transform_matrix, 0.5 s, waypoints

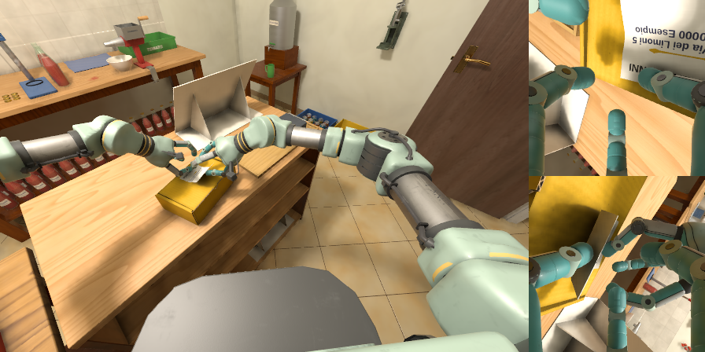R 572 142 984, 12 83 -55, 31 49 81, 48, tips 0 -32 146, 28 16 146, -27 16 146. L 631 208 953, 46 -43 -78, -89 -13 -45, 44, tips 0 30 146, 26 -15 147, -26 -15 147. Base. Camera 105 -6 1415, 68 -7 -73, -9 -100 0
right matrix: -0.944 0.308 0.118 0.572 0.264 0.491 0.830 0.142 0.198 0.815 -0.545 0.984; gripper: 0.048; thumb: 0.000 -0.032 0.146; index: 0.028 0.016 0.146; middle: -0.027 0.016 0.146
left matrix: -0.092 -0.885 0.456 0.631 -0.896 -0.126 -0.426 0.208 0.435 -0.447 -0.782 0.953; gripper: 0.044; thumb: 0.000 0.030 0.146; index: 0.026 -0.015 0.147; middle: -0.026 -0.015 0.147
base: 0.000 0.000 0.000

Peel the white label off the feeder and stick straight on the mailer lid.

right matrix: -0.944 0.309 0.118 0.567 0.264 0.492 0.830 0.136 0.198 0.814 -0.545 0.984; thumb: 0.000 -0.031 0.147; index: 0.027 0.016 0.146
left matrix: -0.089 -0.889 0.450 0.629 -0.898 -0.124 -0.423 0.209 0.432 -0.442 -0.787 0.945; gripper: 0.053; thumb: 0.000 0.042 0.149; index: 0.026 -0.016 0.147
